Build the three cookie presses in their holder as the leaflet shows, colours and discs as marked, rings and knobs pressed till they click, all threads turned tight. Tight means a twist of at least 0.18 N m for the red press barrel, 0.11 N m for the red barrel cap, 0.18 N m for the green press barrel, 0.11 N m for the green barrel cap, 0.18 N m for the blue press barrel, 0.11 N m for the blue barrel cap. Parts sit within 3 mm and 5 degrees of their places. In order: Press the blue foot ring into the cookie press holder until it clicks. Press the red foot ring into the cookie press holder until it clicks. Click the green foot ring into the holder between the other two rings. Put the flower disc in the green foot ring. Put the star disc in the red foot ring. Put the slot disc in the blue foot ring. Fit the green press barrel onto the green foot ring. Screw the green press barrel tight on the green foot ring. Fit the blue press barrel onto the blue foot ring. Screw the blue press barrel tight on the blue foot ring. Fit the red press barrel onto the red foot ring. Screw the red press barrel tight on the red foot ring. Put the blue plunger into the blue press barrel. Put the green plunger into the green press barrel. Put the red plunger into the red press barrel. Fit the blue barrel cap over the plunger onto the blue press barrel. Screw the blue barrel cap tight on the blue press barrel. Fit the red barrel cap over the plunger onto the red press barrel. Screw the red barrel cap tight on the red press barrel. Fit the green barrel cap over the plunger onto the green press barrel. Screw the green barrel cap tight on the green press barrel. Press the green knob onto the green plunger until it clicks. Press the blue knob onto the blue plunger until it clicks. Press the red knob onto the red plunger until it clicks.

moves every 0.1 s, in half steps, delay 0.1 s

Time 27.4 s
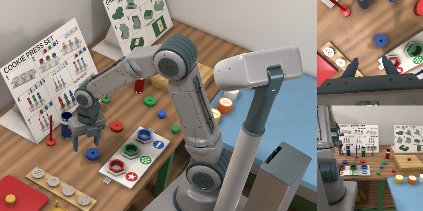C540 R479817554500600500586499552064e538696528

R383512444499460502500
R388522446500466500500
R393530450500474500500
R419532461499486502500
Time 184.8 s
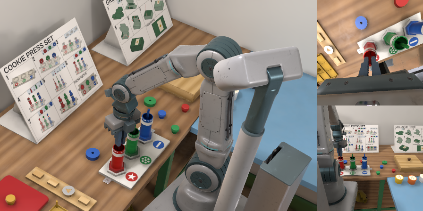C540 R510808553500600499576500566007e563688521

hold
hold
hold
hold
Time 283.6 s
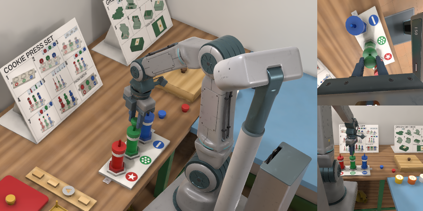C540 R521802573499600499565500424030e567688523

R500514500
R500516500501500498500
R500516500
R501518498
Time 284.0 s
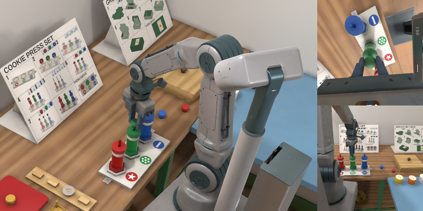C540 R521803574499600499565500424030e565688523

R501518498
hold
hold
R499500502500500500500
hold
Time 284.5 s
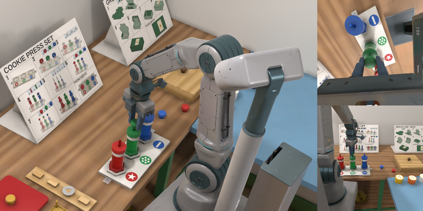C540 R521804573499600499565500424030e565688523

hold
hold
hold
R500502500500500500515
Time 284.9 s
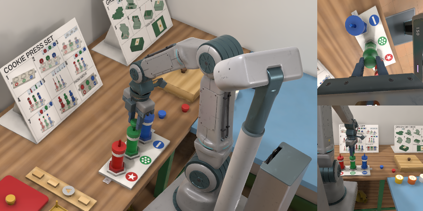C540 R521804574499600499565500424030e565688523

hold
hold
hold
R500498500
R501496498
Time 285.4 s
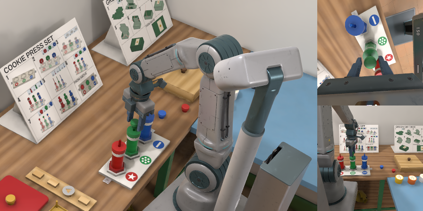C540 R521804574499600499565500424045e565688523

R501490498498500499500
R502466501
R506446511500498500503
R522448542500492500500
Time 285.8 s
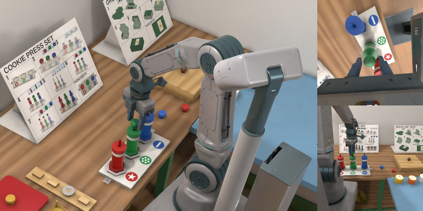C540 R521801574500600499565499424045e567688522

R541472574500484500505
R552504604501476498500
R559530616501470498505
R561550617501464498500
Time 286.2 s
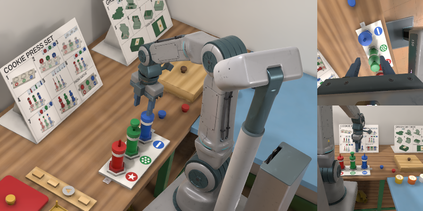C540 R529795590500600499575500434056e564689528

R561562617502462501500
R557574611502464501500
R554584603503466499500
R548592592503470499500
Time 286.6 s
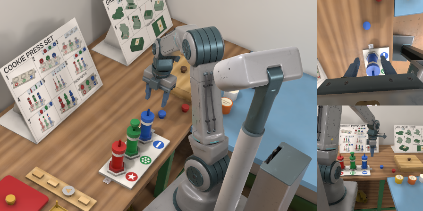C540 R540806610499600499588500452056e555694543

R541592578503478499500
R527576555502488501500
R515552530
R506524511
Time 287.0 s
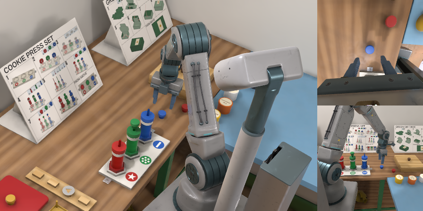C540 R548825627500600499594500467056e551706565

R501508503
hold
hold
hold
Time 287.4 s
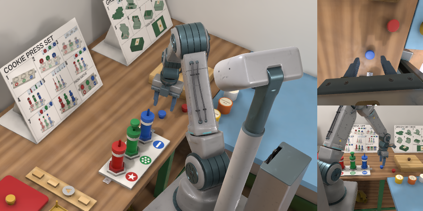C540 R549827628499600500594500467056e551707566

R500502500
R500512500
R500526500501498498496
R500540500
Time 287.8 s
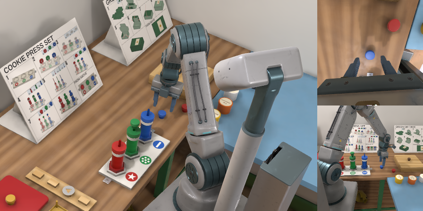C540 R549829628499600500594500467056e551707566

R498548499500500500491
R500542500
R502528501
R500512500500500500500
